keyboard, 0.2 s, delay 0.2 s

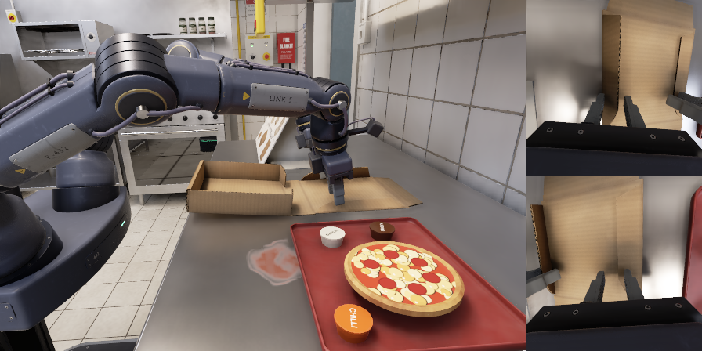R 152 265 611, 19 95 27, 11 25 -96, 31. L 146 263 748, 22 94 -24, 0 -25 -97, 32. Base. Camera 1170, -1 33 94, 100 4 0

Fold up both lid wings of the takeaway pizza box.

R> r5 s9 k4 e1 x2 L> r10 w3 x2
